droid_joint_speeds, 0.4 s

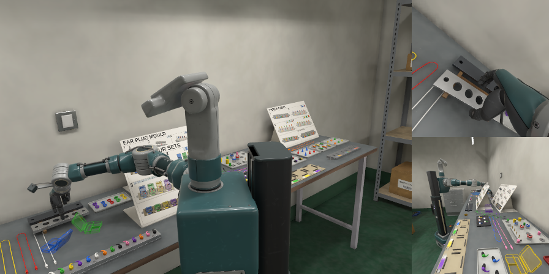R joints 86 56 -94 63 57 -66 68, 663 -497 53, 0 0 -100, 62 -79 0, 65, tips 15 7 125, 24 86 126, 6 87 125, -10 40 66, -21 39 60. Torso joints 602. Base. Camera 52 630 668, -1 -96 -27, -100 2 -5

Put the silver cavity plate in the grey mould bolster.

[-0.10, -0.01, 0.00, -0.01, -0.06, 0.09, 0.09, 0.32, 0.000, 0.000, 0.000, 0.000, 0.000, 0.000, 0.000, 0.000, 0.000, 0.000, 0.000, 0.000, 0.000, 0.000, 0.000, 0.000, 0.000, 0.000, 0.000]
